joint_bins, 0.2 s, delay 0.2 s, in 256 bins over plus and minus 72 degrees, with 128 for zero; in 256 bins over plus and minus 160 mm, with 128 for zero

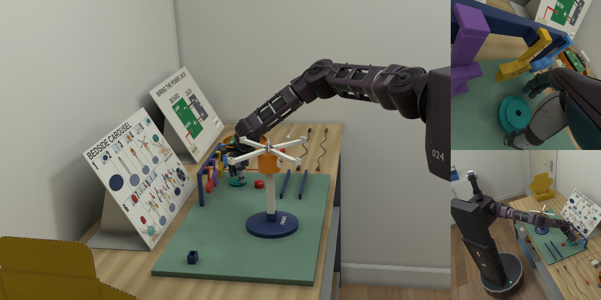R joints 55 91 -94 68 61 -51 101, 259 -700 39, 0 0 -100, -18 -98 0, 62, tips 12 2 104, 20 76 105, 5 77 105, -8 34 56, -18 33 50. Torso joints 628. Base. Camera 1028 799 730, -41 -85 -34, -88 46 -7

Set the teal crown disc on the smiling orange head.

128 128 128 128 128 128 128 143 128 130 128 128 125 128 128 127 128 128 128 128 128 128 128 128 128 128 128
